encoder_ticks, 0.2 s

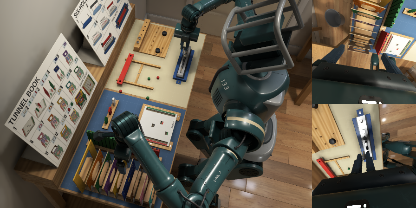R joints 93 80 -89 134 -87 91 -35, 317 -296 936, 1 1 -100, -100 1 -1, 12. L joints 110 72 -83 105 -76 114 -144, 384 372 1084, -1 0 -100, 0 -100 0, 110. Torso joints 352. Base. Camera 223 770 2067, 11 -53 -84, -97 -26 4
3104,2956,1033,3574,1056,3088,1650,12,3305,2871,1099,3248,1186,3343,414,110,352,0,0,2048

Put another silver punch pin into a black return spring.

3073,2965,1017,3606,1022,3058,1673,0,3305,2871,1098,3247,1186,3343,414,110,352,0,0,2048
